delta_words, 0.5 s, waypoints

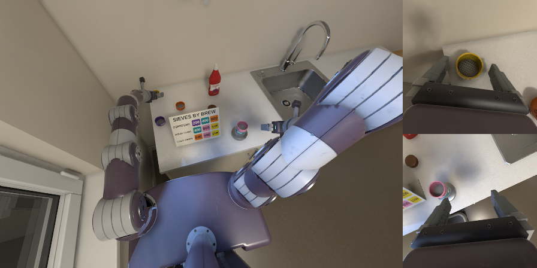R 339 567 365, 1 84 54, 100 -1 0, 94. L -314 710 725, 12 64 76, 99 -1 -15, 94. Camera 738, 0 87 50, 100 0 0

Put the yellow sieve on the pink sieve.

R right 0 L left 1 tipaway 0 close 42
